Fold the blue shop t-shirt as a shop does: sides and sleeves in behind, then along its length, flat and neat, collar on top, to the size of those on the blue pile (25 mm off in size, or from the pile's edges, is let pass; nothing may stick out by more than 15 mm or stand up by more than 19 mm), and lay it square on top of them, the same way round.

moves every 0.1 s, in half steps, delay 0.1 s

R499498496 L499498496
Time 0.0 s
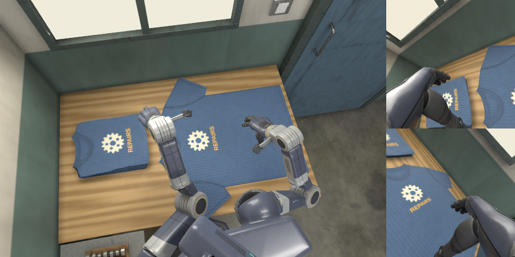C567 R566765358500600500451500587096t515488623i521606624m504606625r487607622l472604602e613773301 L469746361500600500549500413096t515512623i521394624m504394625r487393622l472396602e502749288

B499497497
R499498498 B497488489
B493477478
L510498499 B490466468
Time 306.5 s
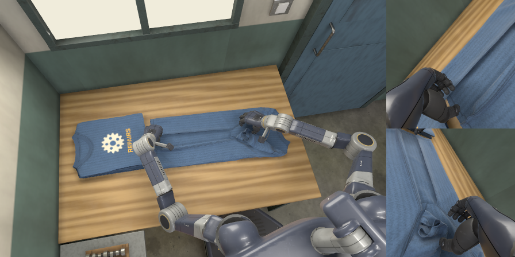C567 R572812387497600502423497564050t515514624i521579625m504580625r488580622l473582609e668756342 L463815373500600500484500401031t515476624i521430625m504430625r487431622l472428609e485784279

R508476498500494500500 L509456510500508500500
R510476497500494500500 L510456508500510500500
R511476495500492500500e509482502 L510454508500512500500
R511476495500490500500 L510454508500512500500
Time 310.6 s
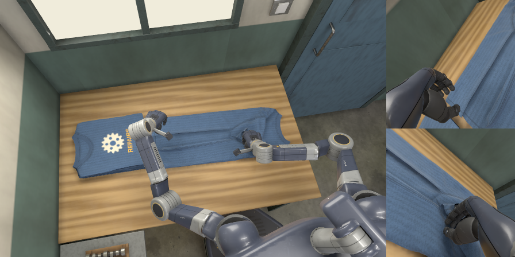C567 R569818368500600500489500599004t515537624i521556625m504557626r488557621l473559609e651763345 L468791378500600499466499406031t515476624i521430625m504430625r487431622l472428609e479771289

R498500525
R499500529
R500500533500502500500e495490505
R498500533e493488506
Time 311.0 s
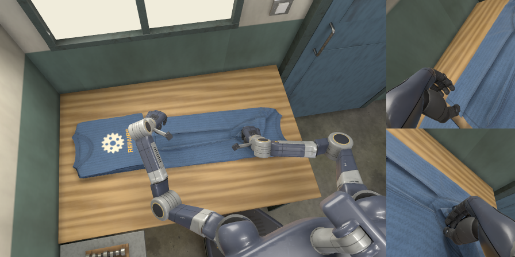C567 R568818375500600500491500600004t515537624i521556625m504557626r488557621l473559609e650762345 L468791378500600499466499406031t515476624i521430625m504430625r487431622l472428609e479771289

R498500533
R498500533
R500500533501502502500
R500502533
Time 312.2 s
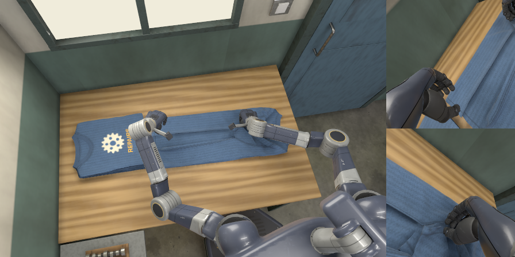C567 R567820397500600500495500600004t515537625i521556625m504556626r488557621l473559609e644759347 L468791378500600499466499406031t515476624i521430625m504430625r487431622l472428609e479771289

R502500516
R503498510502502499500
R502498506
hold
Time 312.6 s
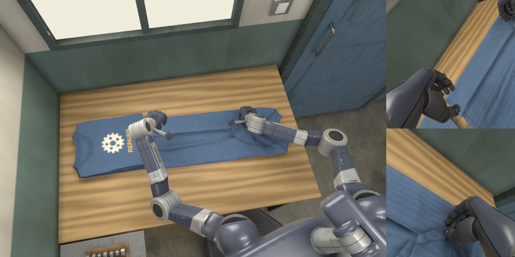C567 R567820400500600500496500600004t515537625i521556625m504556626r488557621l473559609e643759347 L468791378500600499466499406031t515476624i521430625m504430625r487431622l472428609e479771289

R502500499501500502500
hold
R504498499
hold
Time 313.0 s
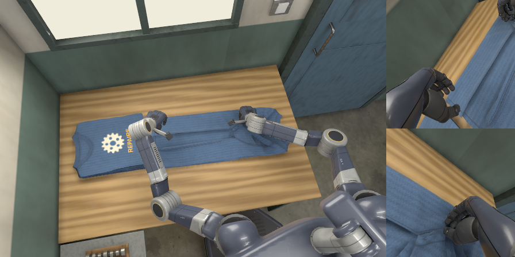C567 R567820401500600500496500600004t515537625i521556625m504556626r488557621l473559609e643759347 L468791378500600499466499406031t515476624i521430625m504430625r487431622l472428609e479771289

hold
R502492501500498500500
R503486503500494500500
R504476507500490500500
R504468509500486500500e514480507
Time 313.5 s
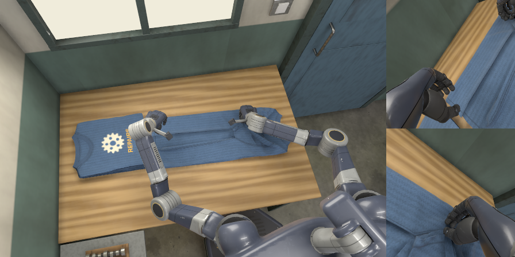C567 R567819401500600500494500600004t515537625i521556625m504556626r488557621l473559609e643758347 L468791378500600499466499406031t515476624i521430625m504430625r487431622l472428609e479771289

R508466506500478500500e524478506
R511468501502472501500e533484502
R512468499502468501500
R512470499501466502500
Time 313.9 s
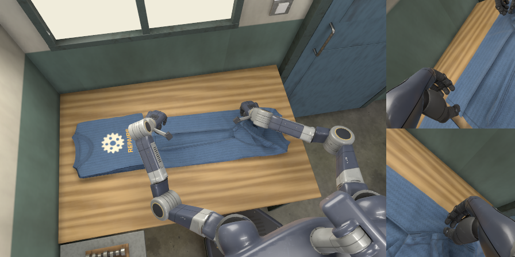C567 R568812403500600501479499598004t515537625i521556625m504556626r488557621l473559609e649754348 L468791378500600499466499406031t515476624i521430625m504430625r487431622l472428609e479771289

R510474499501468502500
R510476499502468499500
R512478499502468499500
R512480497501468502500
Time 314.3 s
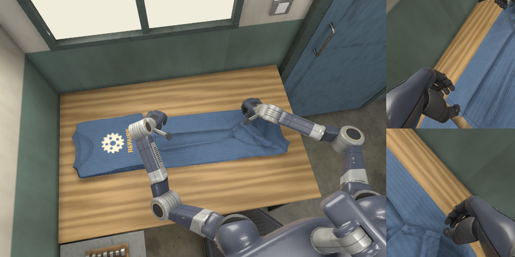C567 R570806403499600502455498589004t515537625i521556625m504556626r488557621l473559609e656752348 L468791378500600499466499406031t515476624i521430625m504430625r487431622l472428609e479771289

R511482495501468502500
R511484495501468502500e520490497
R511488495501468502500
R511492495501468502500
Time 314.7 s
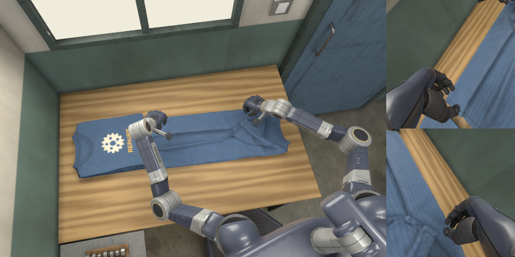C567 R572802403498600502434497575004t515537625i521556625m504556626r488557621l473559609e661751346 L468791378500600499466499406031t515476624i521430625m504430625r487431622l472428609e479771289

R509496494500474500500
R507496494502480499500
R505498495502486499500
R505498497500490500500
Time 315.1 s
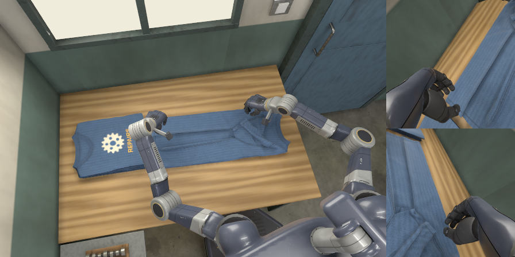C567 R574801402497600502421496561004t515537625i521556625m504556626r488557621l473559609e664752345 L468791378500600499466499406031t515476624i521430625m504430625r487431622l472428609e479771289

hold
hold
hold
R501500498500502500500
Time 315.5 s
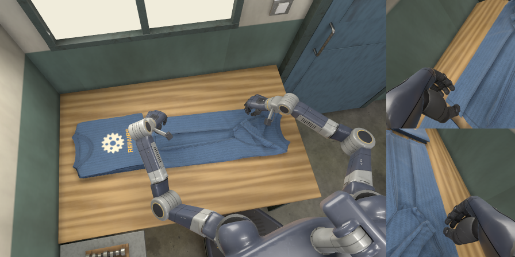C567 R574801402497600502418496557004t515537625i521556625m504556626r488557621l473559609e664752345 L468791378500600499466499406031t515476624i521430625m504430625r487431622l472428609e479771289

R501500498500504500500
R501500496500508500500
R501498496500510500500
R500498494500514500500
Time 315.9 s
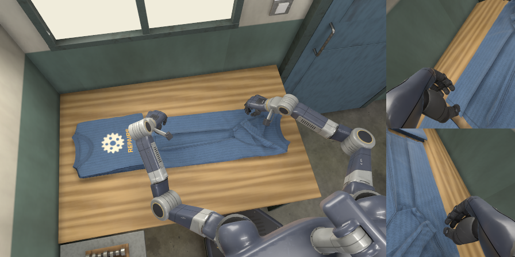C567 R574801401497600502421497561004t515537625i521556625m504556626r488557621l473559609e664752345 L468791378500600499466499406031t515476624i521430625m504430625r487431622l472428609e479771289

R502500493498518501500
R500502494498520501500e499494502
R500504494500524500500
R500504492500528500500
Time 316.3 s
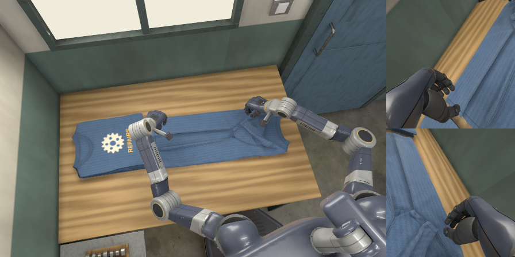C567 R574802400497600501430497571004t515537625i521556625m504556626r488557621l473559609e664751345 L468791378500600499466499406031t515476624i521430625m504430625r487431622l472428609e479771289

R499506490498532501500
R499506490498534501500
R500508492498534499500e481496507
R500508492498534499500
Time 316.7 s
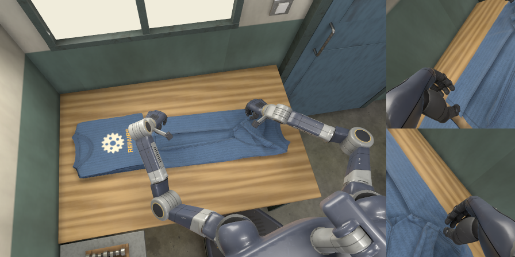C567 R574803399498600501449498586004t515537625i521556625m504556626r488557621l473559609e663752346 L468791378500600499466499406031t515476624i521430625m504430625r487431622l472428609e479771289

R500506494498534501500
R500508492498534501500
R500510494498534499500
R500510494498534499500
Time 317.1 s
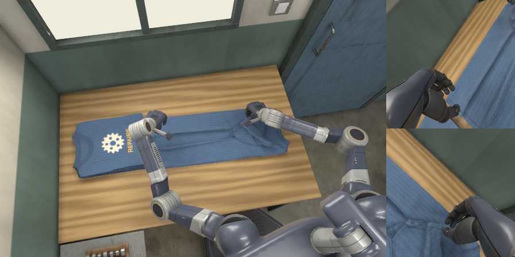C567 R574805397498600500473500596004t515537625i521556625m504556626r488557621l473559609e658752347 L468791378500600499466499406031t515476624i521430625m504430625r487431622l472428609e479771289

R500510494498536501500
R500512494498536501500e469500506
R500512494498534499500
R501512496499534498500
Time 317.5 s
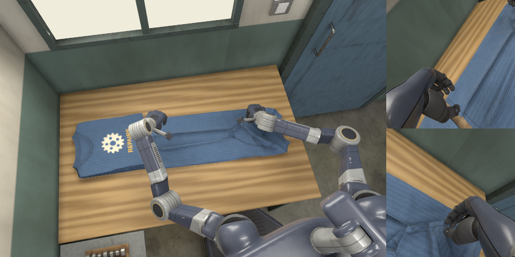C567 R573808397498600498500502600004t515537625i521556625m504556626r488557621l473559609e652754348 L468791378500600499466499406031t515476624i521430625m504430625r487431622l472428609e479771289

R501514496498534499500
R503512495498534499500
R503512495498534501500
R501514496498534501500
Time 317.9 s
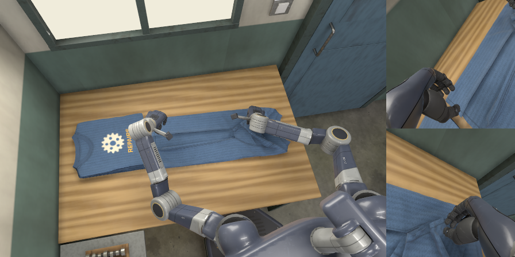C567 R573811396498600497526503596004t515537625i521556625m504556626r488557621l473559609e644755348 L468791378500600499466499406031t515476624i521430625m504430625r487431622l472428609e479771289

R501514498498534499500
R501514498498534499500e461498500
R501514498500534500500e462502497
R502512499500528500500e468506496
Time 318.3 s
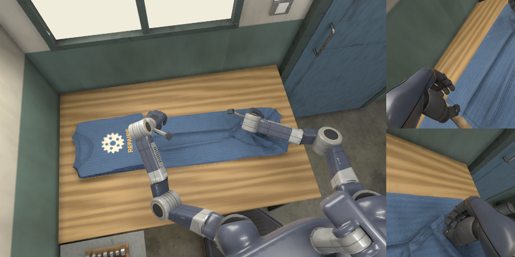C567 R573815396497600496554504584004t515537625i521556625m504556626r488557621l473559609e634757348 L468791378500600499466499406031t515476624i521430625m504430625r487431622l472428609e479771289

R503514497498522501500e474506496
R503514497500512500500
R501512498
R502512499
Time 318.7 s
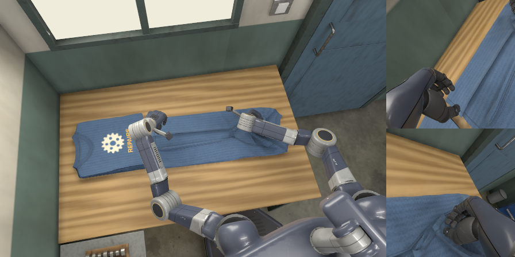C567 R573818395497600496562505578004t515537625i521556625m504556626r488557621l473559609e631758347 L468791378500600499466499406031t515476624i521430625m504430625r487431622l472428609e479771289

R502512499
R501508498
R501506498
hold
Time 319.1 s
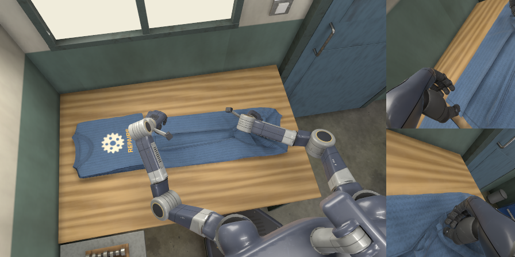C567 R573820395497600496562505578004t515537624i521556625m504556626r488557621l473559609e631759347 L468791378500600499466499406031t515476624i521430625m504430625r487431622l472428609e479771289

R502502499
hold
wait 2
R504500499
R507500502
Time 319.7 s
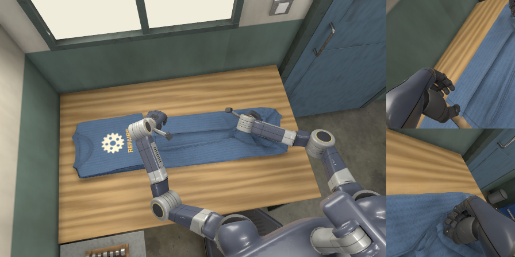C567 R573821396497600496562505579004t515537624i521556625m504556626r488557621l473559609e631759347 L468791378500600499466499406031t515476624i521430625m504430625r487431622l472428609e479771289

R510500506
R515500509
R518500512
R518500514
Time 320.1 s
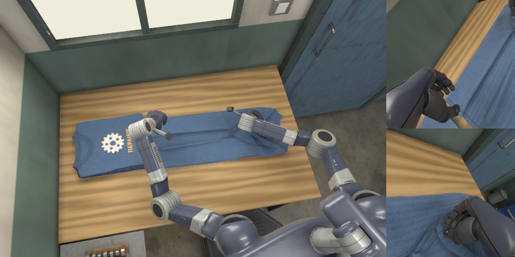C567 R576821398497600496562505579005t515537625i521556625m504556626r488557621l473559609e632759347 L468791378500600499466499406031t515476624i521430625m504430625r487431622l472428609e479771289

R518498514
R520498513
R520500513
R520500513
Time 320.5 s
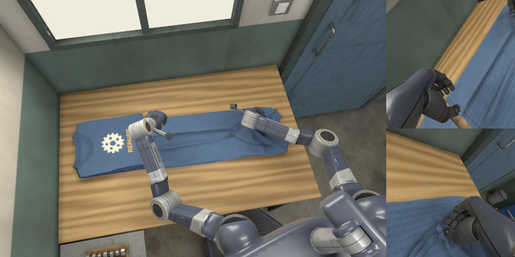C567 R579821401497600496562505578004t515537625i521556625m504556626r488557621l473559609e635759347 L468791378500600499466499406031t515476624i521430625m504430625r487431622l472428609e479771289

R518498512
R518498512
R518498512
R517498510
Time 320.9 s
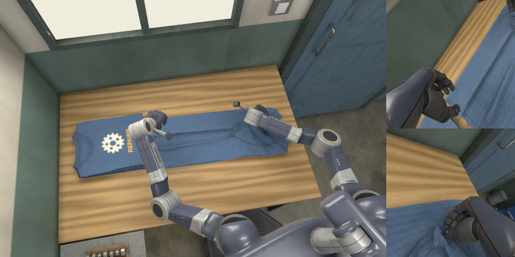C567 R583821404497600496562505578004t515537625i521556625m504556626r488556621l473559609e636759347 L468791378500600499466499406031t515476624i521430625m504430625r487431622l472428609e479771289

R512498505
R507498502
R504498501
hold
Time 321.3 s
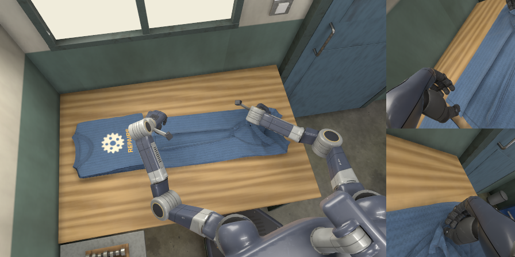C567 R584821405497600496562505579004t515537625i521556625m504556626r488557621l473559609e638759347 L468791378500600499466499406031t515476624i521430625m504430625r487431622l472428609e479771289

hold
R504500499
R508500500500502500500e499492502
R513500501500504500500
R517498502500504500500
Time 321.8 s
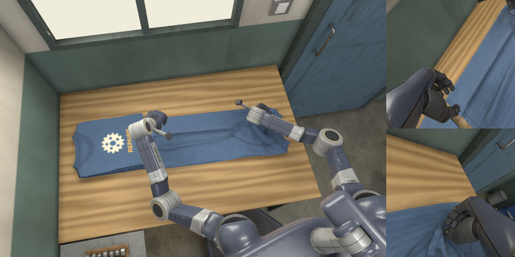C567 R586821406497600496563505578004t515537625i521556625m504556626r488557621l473559609e638758347 L468791378500600499466499406031t515476624i521430625m504430625r487431622l472428609e479771289

R521498503500506500500
R524498504500508500500
R528498505502508499500
R531498507502508499500
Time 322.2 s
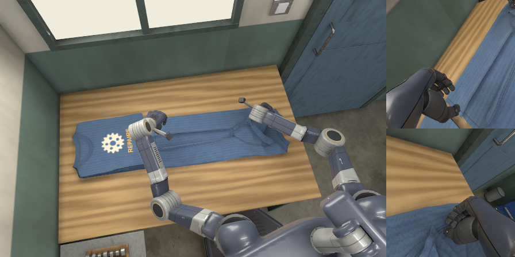C567 R590821407497600497566504575004t515537625i521556625m504556626r488556621l473559609e640759347 L468791378500600499466499406031t515476624i521430625m504430625r487431622l472428609e479771289

R531500507500508500500
R529500507500510500500
R529498507501510498500
R529498507501508498500
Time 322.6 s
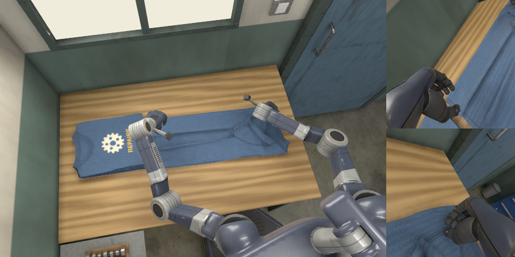C567 R596821409497600497571504570004t515537625i521556625m504556626r488556621l473559609e643759347 L468791378500600499466499406031t515476624i521430625m504430625r487431622l472428609e479771289

R529498507502506499500
R531500507500506500500m500501500
R529500509500506500500
R529500509502506499500e507496502
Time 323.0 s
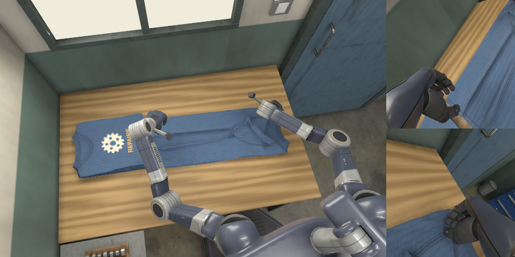C567 R602821411498600498575503566004t515537625i521556625m504557626r488556621l473559609e645759347 L468791378500600499466499406031t515476624i521430625m504430625r487431622l472428609e479771289

R527500508502506499500e507490504
R525498508500506500500e504496501
R523498509500506500500
R518500506
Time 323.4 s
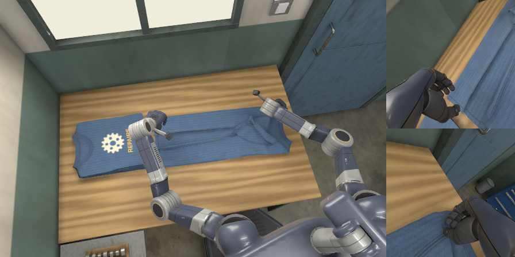C567 R607821413498600499578502563005t515537625i521556625m504557626r488556621l473559609e648758347 L468791378500600499466499406031t515476624i521430625m504430625r487431622l472428609e479771289

R511500503502502499500t500501499
R508498500
R508494500
R508490500t500502500
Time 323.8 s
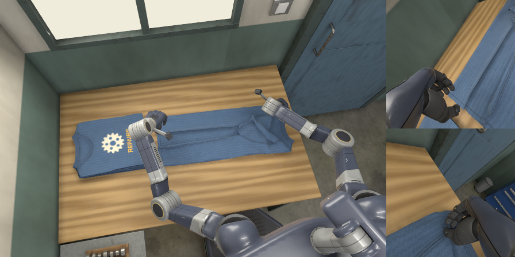C567 R609821414499600499579502561005t515537624i521556625m504557626r488556621l473559609e648759347 L468791378500600499466499406031t515476624i521430625m504430625r487431622l472428609e479771289

R513484501501498498500t500501500m500499500r500498500l500497500
R515478500501496498500t501505498i500498499m500498499r500495500l500494500
R510474497501494498500t501510497i500495499m500496499r500495500
R498472494500492500500t500499501i500500501m500501500r500502500l500503500
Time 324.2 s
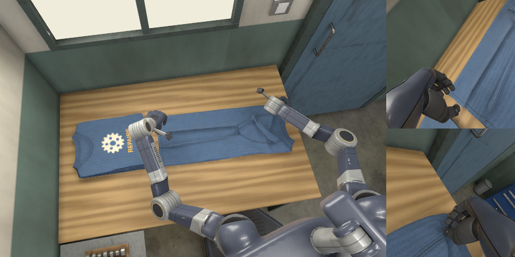C567 R612817414500600500578500563001t516540623i521555625m504556625r488553622l472555609e651758347 L468791378500600499466499406031t515476624i521430625m504430625r487431622l472428609e479771289

R485470489500492500500i500502501l500505500
R471468485500492500500m500502500
R460472481500492500500e484484508
R453476479500492500500e477484508
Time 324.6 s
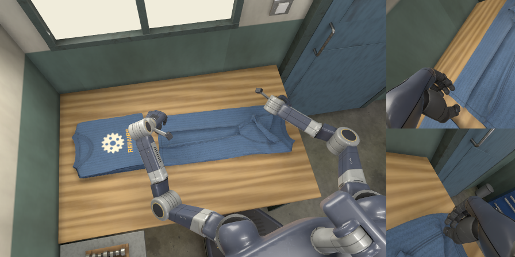C567 R607811412500600500574500568003t515538625i521556625m504556625r488556621l472559609e652756347 L468791378500600499466499406031t515476624i521430625m504430625r487431622l472428609e479771289

R453482479500492500500e473492507
R455488479500492500500e472496505
R458494480500494500500e472498503
R458498482500494500500
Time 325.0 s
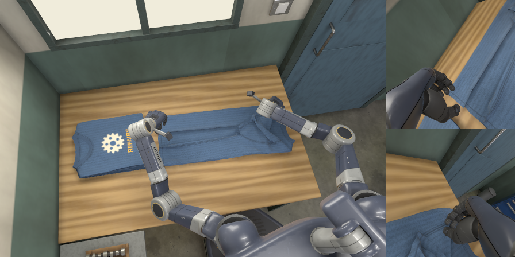C567 R597807408501600500569499572004t515538625i521556625m504556625r488556622l472559609e647753349 L468791378500600499466499406031t515476624i521430625m504430625r487431622l472428609e479771289

R458502482500492500500
R461502483501492502500
R461504483501492502500
R461506485500494500500
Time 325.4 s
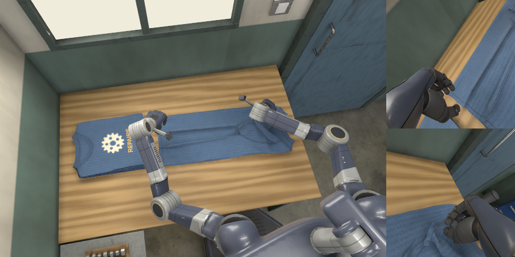C567 R587808404500600501565500576004t515538625i521556625m504556625r488556622l472559609e641754349 L468791378500600499466499406031t515476624i521430625m504430625r487431622l472428609e479771289

R468508488500496500500
R475506490500496500500
R483504492500496500500
R492502494
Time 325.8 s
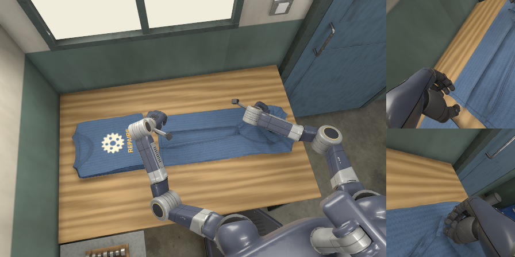C567 R580810402501600500562499578004t515538625i521556625m504556625r488556622l472559609e635755349 L468791378500600499466499406031t515476624i521430625m504430625r487431622l472428609e479771289

hold
hold
hold
R501498498500498500500t500492500i500508500m500508501r500508500l500507500 Lt500508500i500492500m500492500r500491500l500491500
R501498496t500483500i500516500m500516501r500512500l500515500e501494502 L503500497500498500500t500517500i500483500m500483500r500487501l500483500
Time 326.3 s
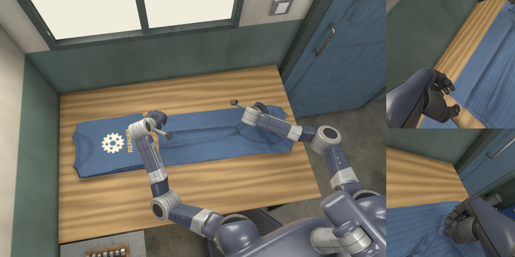C567 R579810402501600500562499578004t515537625i521556625m504556625r488557621l472559609e634755349 L468791378500600499466499406031t515476624i521430625m504430625r487430622l472428609e479771289

R500498492501496502500t500477500i500521500m500521500r500523500l500521500e503494503 L508502498t500524500i500477500m500478500r500479500l500479498
R497498490501492502500t500474500i500525500m500523500r500526500l498525499 L510504497500496500500t501524500i500475499m500474500r501480500l500480494
R496500486500490500500t500473500i500527500m500525500r500529500l499521498 L510506497500494500500t500520498i499483499m500479500r500479499l500485493
R496500485500488500500t500477499i500524499m500524500r500526500l501519495 L512506497502492499500t500513498l500490495
